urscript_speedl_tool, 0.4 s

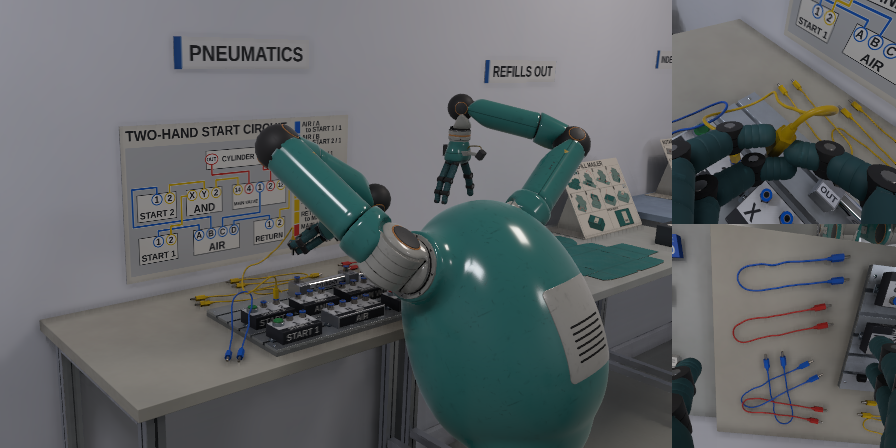R 334 379 1936, 0 100 0, -66 0 -75, 126, tips 0 -75 146, 12 74 147, -12 74 147. L -93 462 1674, -81 55 20, 16 -13 98, 0, tips 0 9 130, 12 -13 131, -12 2 128. Base. Camera 1489, 0 24 97, 100 -2 0

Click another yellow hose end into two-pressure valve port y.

speedl(in_tool([0.000, 0.000, 0.000, 0.00, 0.00, 0.00]), a=5) # right
rq_move(0) # right
set_thumb([0.000, 0.000, 0.000]) # right
set_index([0.000, 0.000, 0.000]) # right
set_middle([0.000, 0.000, 0.000]) # right
speedl(in_tool([-0.119, -0.008, 0.047, -0.02, 0.04, -0.49]), a=5) # left
rq_move(255) # left
set_thumb([0.000, 0.005, 0.005]) # left
set_index([0.000, -0.001, 0.003]) # left
set_middle([0.000, -0.004, 0.003]) # left
set_base([0.000, 0.000, 0.000])
